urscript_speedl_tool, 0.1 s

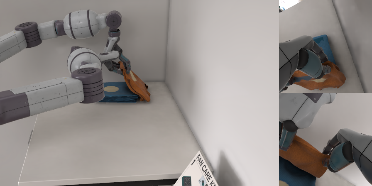R -64 617 1747, 61 78 14, 76 -63 17, 2, tips 20 51 151, 31 73 154, 6 73 154. L -87 617 1888, 57 79 23, 74 -62 28, 3, tips 26 -48 153, 30 -72 154, 6 -69 153. Base. Camera 775, 1 39 92, 100 -3 0

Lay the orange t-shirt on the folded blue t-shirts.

speedl(in_tool([0.003, -0.057, 0.003, 0.10, -0.06, 0.03]), a=5) # right
rq_move(255) # right
set_thumb([0.000, 0.000, 0.000]) # right
set_index([0.000, 0.000, 0.000]) # right
set_middle([0.000, 0.000, 0.000]) # right
speedl(in_tool([0.013, -0.060, 0.005, 0.06, 0.02, 0.04]), a=5) # left
rq_move(255) # left
set_thumb([0.000, 0.000, 0.000]) # left
set_index([0.000, 0.000, 0.000]) # left
set_middle([0.000, 0.000, 0.000]) # left
set_base([0.000, 0.000, 0.00])
